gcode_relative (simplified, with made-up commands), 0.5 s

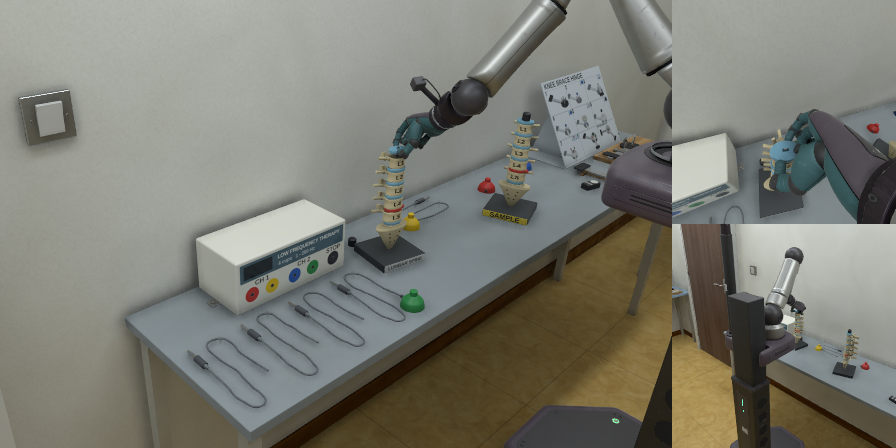R 592 259 277, 33 41 -85, 78 -62 0, 19, tips 17 22 106, 17 69 107, 6 44 68, -10 41 61, -22 40 55. Base. Camera -308 1357 817, 62 -63 -46, -70 -72 4

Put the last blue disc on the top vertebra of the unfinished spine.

G91 G1 X0.1 Y0.3 Z-4.9 A0.0 B0.0 C0.0 S16.9
M100 (index) -0.5 2.3 1.1
